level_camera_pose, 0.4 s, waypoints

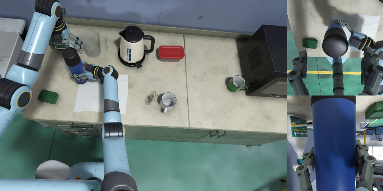R -297 944 532, -89 38 27, -29 0 -96, 72. L -283 743 528, 0 100 0, 100 0 -4, 104. Camera 1936, 8 92 38, 100 -9 0
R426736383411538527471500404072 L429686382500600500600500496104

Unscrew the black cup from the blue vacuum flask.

R426736383411538527471500404062 L429688382500600500600500496104
